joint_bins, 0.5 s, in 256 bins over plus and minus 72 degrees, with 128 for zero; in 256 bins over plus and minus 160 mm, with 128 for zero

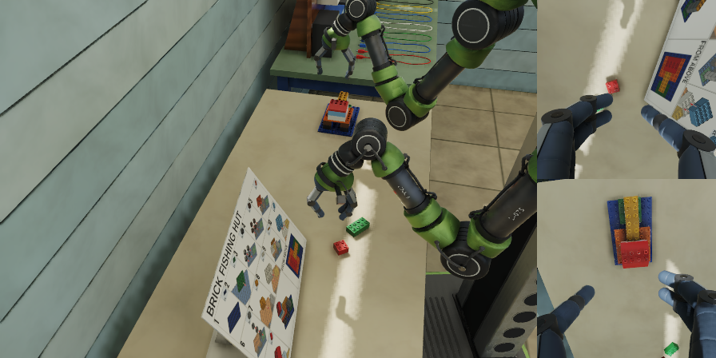R joints 52 20 125 23 -109 160, 391 -548 977, 0 0 -100, -96 29 0, 78, tips 0 -48 146, 12 47 147, -12 47 147. L joints -29 8 129 -19 -102 -160, 455 50 919, -1 0 -100, 100 1 -1, 35, tips 0 27 145, 12 -25 147, -12 -25 147. Torso joints 540. Base. Camera 575 803 1724, 3 -74 -67, -100 -1 -4

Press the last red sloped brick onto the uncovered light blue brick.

done
